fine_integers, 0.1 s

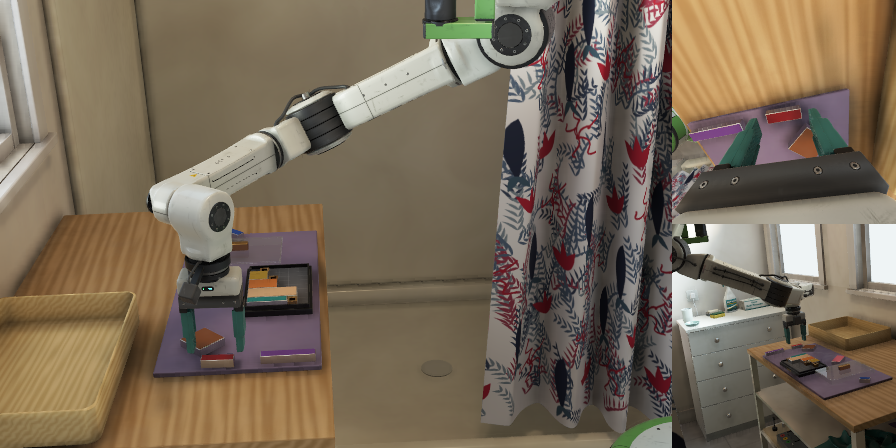R 790 280 52, 0 0 -100, 99 14 0, 67. Base. Camera 380 1523 792, 15 -91 -39, -99 -15 -4
79009,28023,5209,-20546,-23746,1,6720,0,0,0

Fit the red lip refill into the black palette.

78929,28035,4469,-20547,-23744,4,6720,1,-2,1
